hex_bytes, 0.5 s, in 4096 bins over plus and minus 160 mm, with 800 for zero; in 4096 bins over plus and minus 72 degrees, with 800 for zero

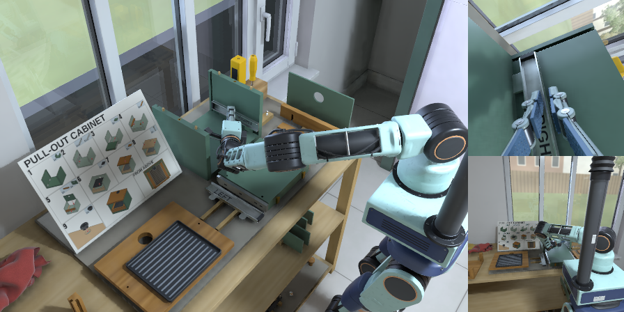R -16 1027 1323, -1 12 99, 10 -99 12, 13. Base. Camera 1119, 0 68 73, 100 0 0

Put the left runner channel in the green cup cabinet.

76C8B04DB8437E381AE7D800800800
